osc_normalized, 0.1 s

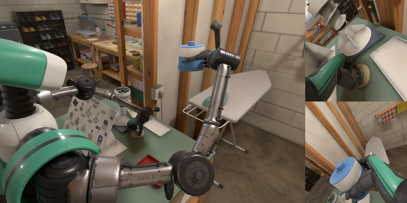R 624 -152 523, 8 93 -37, 100 -9 -1, 91, tips 14 -11 123, 20 95 126, 3 95 126, -13 93 122, -28 94 107. L 537 138 19, 1 1 -100, -3 -100 -1, 16, tips 15 -25 124, 16 -67 126, 6 -43 68, -10 -40 61, -21 -40 55. Base. Camera -12 -542 738, 61 61 -50, 71 -71 0

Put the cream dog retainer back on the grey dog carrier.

[0.000, 0.000, 0.000, 0.000, 0.000, 0.000, -0.59, 0.000, 0.000, 0.000, 0.000, 0.000, 0.000, 0.000, 0.000, 0.000, 0.000, 0.000, 0.000, 0.000, 0.000, 0.000, 0.001, -0.001, 0.012, 0.000, 0.000, 0.000, 0.98, 0.000, 0.000, 0.000, 0.000, 0.000, 0.000, 0.000, 0.000, 0.000, 0.000, 0.000, 0.000, 0.001, 0.001, -0.008, 0.000, 0.000, 0.000]
